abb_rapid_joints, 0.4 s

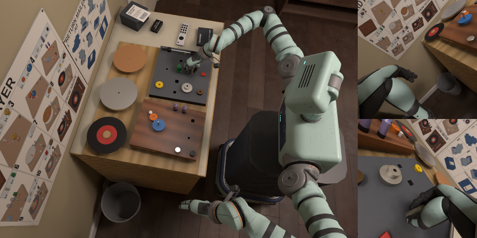R joints 53 84 -38 121 83 -69 60, 525 -281 58, 0 0 -100, 97 26 0, 10, tips 13 25 105, 20 47 106, 6 48 106. L joints 52 132 -33 133 112 -50 54, 430 358 192, 0 0 -100, -100 0 0, 81, tips 13 10 103, 18 -89 104, 3 -90 105. Torso joints 149. Base. Camera 521 422 1095, 2 -39 -92, -99 -16 4
T_ROB_R: MoveAbsJ [52.6,84.3,-37.9,120.7,83.4,-69.4,59.6], vmax, fine, tool0;
T_ROB_R: g_MoveTo 9.8;
T_ROB_R: Set_thumb [12.8,25.4,105.0];
T_ROB_R: Set_index [20.3,47.3,105.6];
T_ROB_R: Set_middle [5.8,48.2,105.5];
T_ROB_L: MoveAbsJ [51.6,132.4,-33.3,132.9,112.3,-49.6,54.5], vmax, fine, tool0;
T_ROB_L: g_MoveTo 80.6;
T_ROB_L: Set_thumb [12.7,10.3,103.3];
T_ROB_L: Set_index [17.8,-89.0,104.3];
T_ROB_L: Set_middle [3.4,-89.5,105.2];
Set_torso [148.7];
Set_base [0.0,0.0,0.0];

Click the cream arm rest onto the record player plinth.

T_ROB_R: MoveAbsJ [53.0,84.8,-37.7,120.9,84.2,-69.7,59.6], vmax, fine, tool0;
T_ROB_R: g_MoveTo 0.0;
T_ROB_R: Set_thumb [13.5,34.0,102.9];
T_ROB_R: Set_index [19.5,46.4,104.8];
T_ROB_R: Set_middle [4.8,44.2,104.5];
T_ROB_L: MoveAbsJ [51.6,132.5,-33.3,132.9,112.3,-49.5,54.4], vmax, fine, tool0;
Set_base [0.1,0.1,0.0];
